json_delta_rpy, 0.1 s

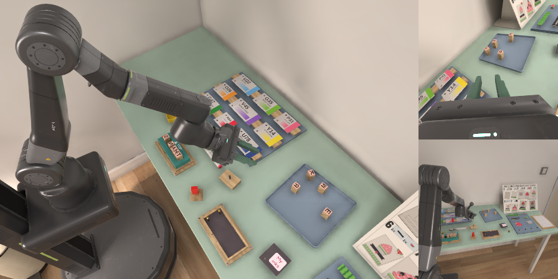R 625 -241 894, 68 -45 -57, -65 -74 -18, 30. Base. Camera 378 -638 1651, 17 56 -81, 90 -43 -11

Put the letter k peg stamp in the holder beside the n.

{"arm": {"position": {"x": 18.5, "y": -16.8, "z": 0.0}, "rotation": {"roll": -1.1, "pitch": 0.8, "yaw": 4.7}}}
